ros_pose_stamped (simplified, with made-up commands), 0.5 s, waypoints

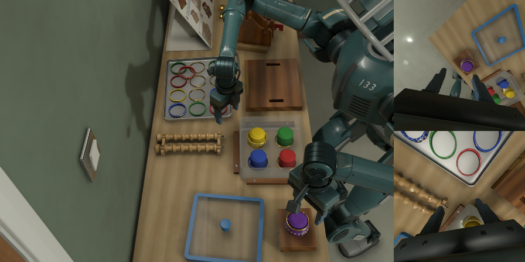R 445 -186 83, 0 1 -100, -91 -41 -1, 73. L 450 309 247, -1 0 -100, 25 -97 0, 60. Base. Camera 816 716 1209, -17 -60 -78, -92 37 -8
right_pose: {position: {x: 0.4445, y: -0.1863, z: 0.0829}, orientation: {x: -0.839, y: 0.545, z: 0.000, w: 0.003}}
right_gripper: {position: 0.0733}
left_pose: {position: {x: 0.4501, y: 0.3088, z: 0.2472}, orientation: {x: -0.992, y: -0.124, z: 0.004, w: 0.001}}
left_gripper: {position: 0.0604}
base: {forward: 0.0000, left: 0.0000, turn_left: 0.000}

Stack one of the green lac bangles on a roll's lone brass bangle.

right_pose: {position: {x: 0.5088, y: -0.3137, z: 0.0472}, orientation: {x: -0.829, y: 0.560, z: -0.004, w: 0.001}}
left_pose: {position: {x: 0.4502, y: 0.3089, z: 0.2470}, orientation: {x: -0.992, y: -0.124, z: 0.004, w: 0.001}}
